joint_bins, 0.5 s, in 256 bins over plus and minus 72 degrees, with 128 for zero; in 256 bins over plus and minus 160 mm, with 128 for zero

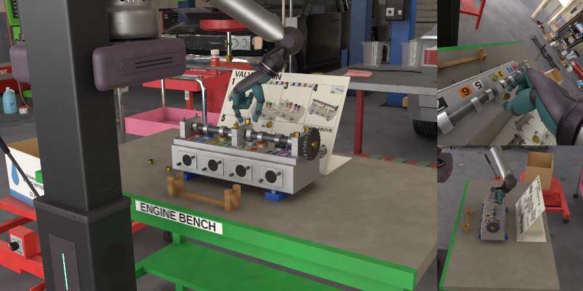R joints -20 80 -54 87 -103 -92 1, 464 -39 177, 0 0 -100, -48 88 0, 13, tips 15 27 124, 15 67 126, 7 43 74, -10 41 66, -21 39 60. Torso joints 912. Base. Camera -735 -826 499, 77 57 -27, 59 -81 -3

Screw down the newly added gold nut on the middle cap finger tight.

104 132 123 125 87 145 59 35 128 128 128 128 128 128 128 128 128 128 128 128 128 128 128 128 128 128 128
